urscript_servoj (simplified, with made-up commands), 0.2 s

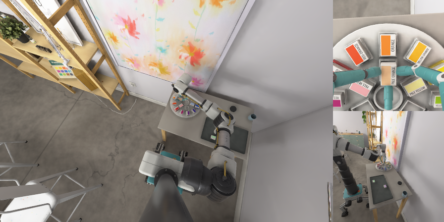R joints 63 10 -80 83 62 -91 105, 581 62 47, 0 0 -100, 81 -58 0, 25, tips 0 -19 199, 17 10 199, -16 9 199. Torso joints 430. Base. Camera 37 13 1129, 34 11 -93, 31 -95 0
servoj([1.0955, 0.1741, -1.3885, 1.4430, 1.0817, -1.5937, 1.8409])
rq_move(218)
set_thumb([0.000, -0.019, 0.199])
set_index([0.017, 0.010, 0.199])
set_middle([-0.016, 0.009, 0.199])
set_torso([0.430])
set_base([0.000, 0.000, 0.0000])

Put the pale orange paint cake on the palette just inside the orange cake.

servoj([1.0834, 0.1714, -1.3954, 1.4304, 1.0693, -1.5787, 1.8350])
rq_move(240)
set_thumb([0.000, -0.009, 0.196])
set_index([0.003, -0.001, 0.193])
set_middle([-0.004, 0.003, 0.195])
set_base([0.000, 0.000, -0.0003])
